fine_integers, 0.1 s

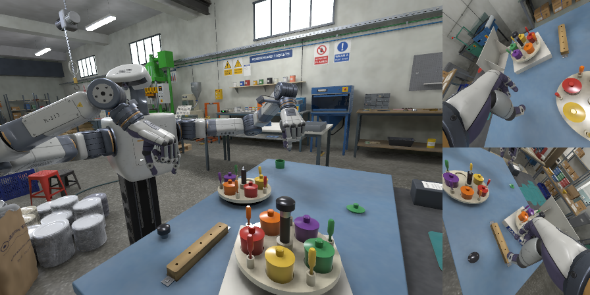R 498 -139 237, 0 0 -100, 64 77 0, 21, tips 15 21 124, 15 73 126, 7 43 74, -10 40 66, -21 39 60. L 595 308 228, 1 0 -100, -70 72 0, 21, tips 15 -21 124, 15 -72 125, 6 -43 74, -10 -40 66, -21 -39 60. Base. Camera 1000 -384 416, -72 65 -23, 68 73 -5
49836,-13921,23746,10737,29505,66,2145,1522,2140,12427,1494,7252,12577,661,4318,7392,-978,3990,6585,-2088,3941,5950,59506,30838,22831,-11804,29035,-13,2121,1512,-2149,12410,1523,-7224,12506,644,-4318,7444,-962,-4005,6560,-2130,-3863,5969,0,0,0

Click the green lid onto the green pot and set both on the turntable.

49865,-13902,23724,10739,29508,64,2162,1509,2123,12423,1485,7222,12576,665,4354,7366,-984,3980,6583,-2095,3944,5922,62736,32394,20531,-14045,28019,-4,2183,1548,-2156,12402,1518,-7251,12503,642,-4330,7477,-964,-4009,6575,-2137,-3911,5995,-4,15,-2
